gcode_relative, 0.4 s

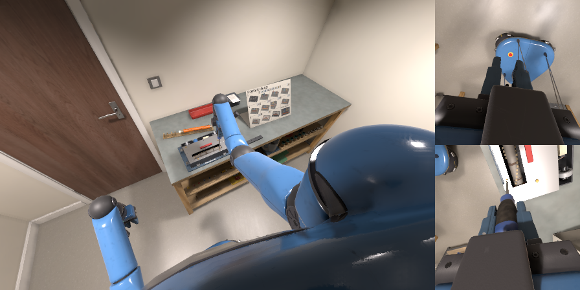R 659 -334 1070, 0 0 -100, 99 -14 0, 30. L 411 230 1003, 1 0 -100, 0 -100 0, 22. Base. Head -27 52. Camera 98 -34 1763, 55 -28 -79, -45 -89 0

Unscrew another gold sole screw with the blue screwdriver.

T1 G91 G1 X1.7 Y1.5 Z0.4 A0.1 B0.3 C-46.1 S0.1
